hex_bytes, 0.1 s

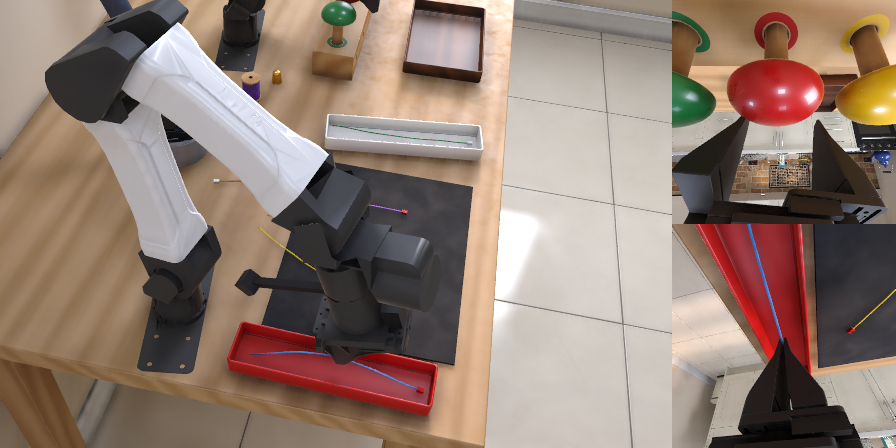R 44 755 455, 27 96 -5, 22 -1 98, 2. L 111 687 1145, 61 78 -8, 32 -15 94, 75. Camera 794, 4 75 66, 100 -5 0

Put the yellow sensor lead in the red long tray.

8167FF855800800800F95800800800800800800000
